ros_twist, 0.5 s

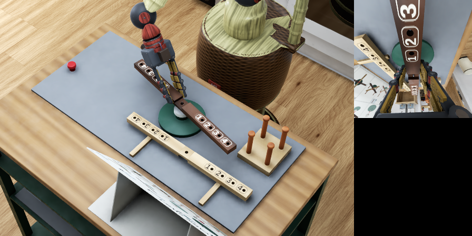R 525 67 969, 11 54 -83, -98 19 0, 35. Camera 1472 869 2346, -49 -41 -77, -64 77 0

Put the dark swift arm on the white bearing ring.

twist: {linear: {x: 0.000, y: -0.001, z: -0.024}, angular: {x: -0.02, y: -0.01, z: -0.01}}
gripper: {position: 0.026}
